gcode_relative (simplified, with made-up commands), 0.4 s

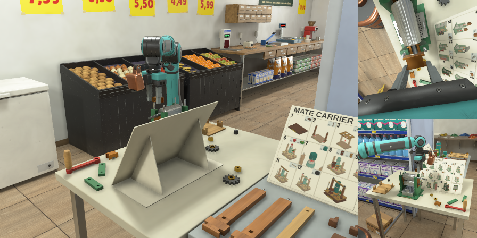R 680 -393 1062, 0 0 -100, 95 32 0, 45. Base. Camera 1889 -863 1401, -85 42 -31, 44 90 0

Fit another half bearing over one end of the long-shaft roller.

G91 G1 X-1.0 Y0.6 Z-1.3 A0.0 B0.0 C0.2 S35.4
